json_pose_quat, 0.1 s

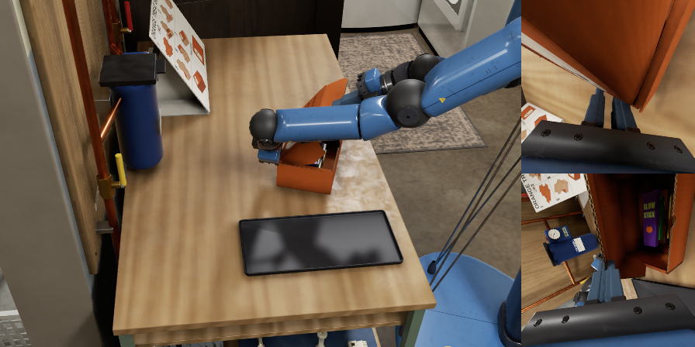R 499 47 1001, 83 2 -55, -55 -1 -83, 2. L 642 77 846, 2 -59 -81, -2 81 -59, 16. Base. Camera 379 1279 1822, 19 -74 -65, -97 -26 1
{"right": {"position": [0.499, 0.047, 1.001], "rotation": [0.339, -0.631, 0.616, -0.329], "gripper": 0.002}, "left": {"position": [0.642, 0.077, 0.846], "rotation": [0.006, -0.014, 0.950, -0.311], "gripper": 0.016}, "base": [0.000, 0.000, 0.000]}

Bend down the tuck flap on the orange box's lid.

{"right": {"position": [0.496, 0.047, 0.987], "rotation": [0.416, -0.583, 0.566, -0.408], "gripper": 0.001}, "left": {"position": [0.642, 0.077, 0.845], "rotation": [0.005, -0.015, 0.950, -0.311]}}
